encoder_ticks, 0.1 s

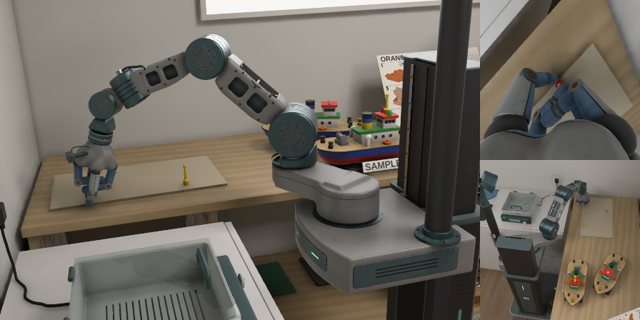R joints 64 -40 40 79 -3 43 66, 633 -357 25, 28 -9 -96, 2 -100 10, 21, tips 0 -20 158, -23 0 97, 0 20 157, 14 0 131. Torso joints 576. Base. Camera 548 1013 557, -22 -92 -32, -97 25 -4
2775,1594,2506,2949,2014,2541,2801,21,0,-20,158,-23,0,97,0,20,157,14,0,131,576,0,0,2048

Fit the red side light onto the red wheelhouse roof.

2781,1558,2487,2995,2070,2485,2782,21,0,-19,158,-24,0,99,0,20,157,17,0,128,576,0,0,2048
